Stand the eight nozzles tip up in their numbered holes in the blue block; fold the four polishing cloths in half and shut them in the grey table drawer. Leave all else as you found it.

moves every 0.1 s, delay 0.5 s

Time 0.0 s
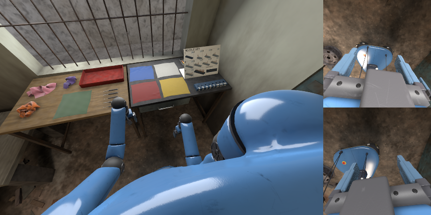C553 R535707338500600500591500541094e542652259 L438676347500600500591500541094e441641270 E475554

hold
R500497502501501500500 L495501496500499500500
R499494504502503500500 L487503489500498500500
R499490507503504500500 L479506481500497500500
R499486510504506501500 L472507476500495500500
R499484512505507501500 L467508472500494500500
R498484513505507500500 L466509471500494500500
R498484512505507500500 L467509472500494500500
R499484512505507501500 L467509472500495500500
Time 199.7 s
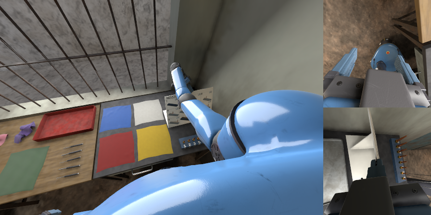C553 R560656407562573471520450416002e532612344 L356695214500600500536500593094e433652224 E475554

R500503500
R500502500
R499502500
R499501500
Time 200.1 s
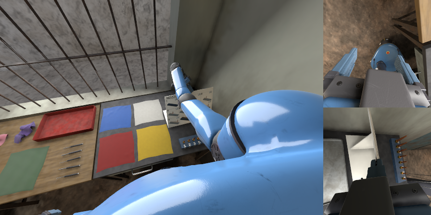C553 R560656407562573471520450416002e532612344 L356695214500600500536500593094e434652224 E475554

R500502500
R500502500
R500502500
R500502500
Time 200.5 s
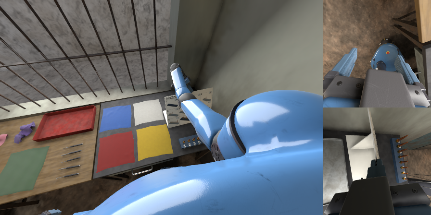C553 R559658407562573471520450416002e532611345 L356695214500600500536500593094e433652224 E475554

R500502499
R500503499
R499503500
R500499499
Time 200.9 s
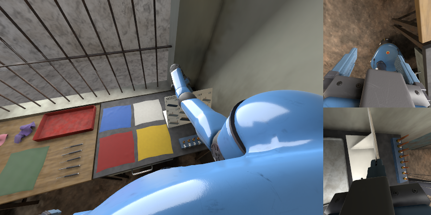C553 R559659408562573471520450416002e532610345 L356695214500600500536500593094e433652224 E475554

hold
R501498499
hold
hold
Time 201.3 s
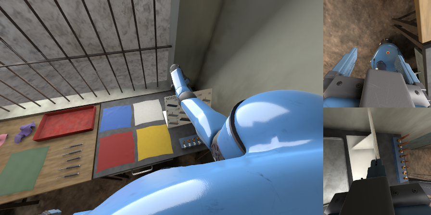C553 R559660408562573471520450416002e532609346 L356695214500600500536500593094e433652224 E475554

hold
R500499499500500500535
hold
hold
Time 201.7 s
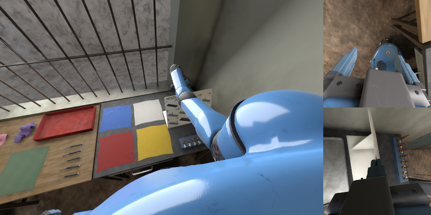C553 R559660408562573471520450416002e532610346 L356695214500600500536500593094e433652224 E475554

hold
hold
hold
R500499500501500500500
R498496502504500501500
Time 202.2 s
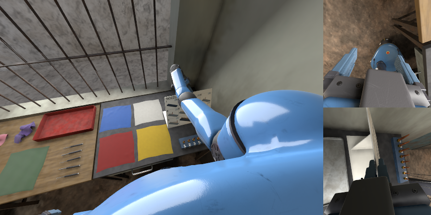C553 R559660408562573471520450416016e532610345 L356695214500600500536500593094e433652224 E475554

R495491503508500502500
R493486504511500503500
R492485504513500503500
R491487502514501505500
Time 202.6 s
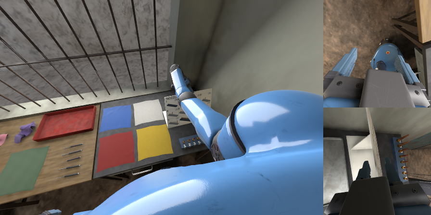C553 R559660408562573471520450416037e532610346 L356695214500600500536500593094e433652224 E475554

R491490499514501506500
R491493496514500507500
R490495494514500507500
R490496493513501507500
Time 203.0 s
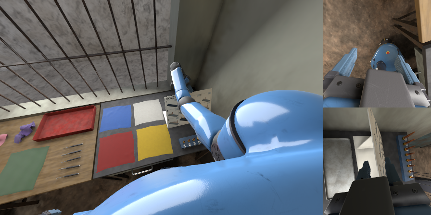C553 R558657409560578479521460411037e532615342 L356695214500600500536500593094e433652224 E475554

R490496493513501508500
R490495493513500508500
R490495493513500507500
R489495493513500508500
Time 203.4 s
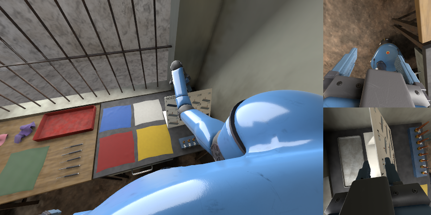C553 R553652409551586499524485404037e532624335 L356695214500600500536500593094e433652224 E475554

R487496491513500508500
R482500487511499509500
R475504482510498510500
R471505479509497511500
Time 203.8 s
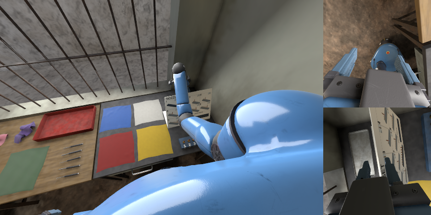C553 R548649406541589517524508403037e533632326 L356695214500600500536500593094e433652224 E475554

R469506478509496511500
R468506478509496511500
R470506479508497511500
R477505484506497509500
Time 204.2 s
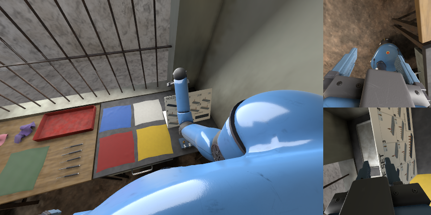C553 R541649401529589535522529407037e534639316 L356695214500600500536500593094e433652224 E475554

R486503490504498506500
R494501496
hold
hold
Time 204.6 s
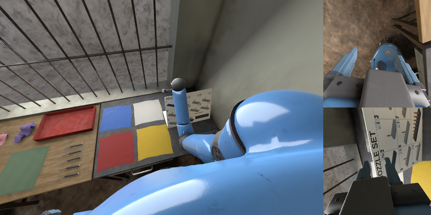C553 R527651391512587548521546413037e534646301 L356695214500600500536500593094e433652224 E475554

hold
hold
B496502499
B490504497
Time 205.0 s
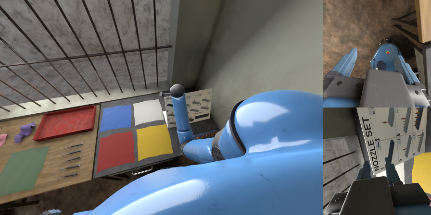C553 R521652388505585553519551416037e535649293 L356695214500600500536500593094e433652224 E475554

B483507496
B476510494
B470513493
B465515491
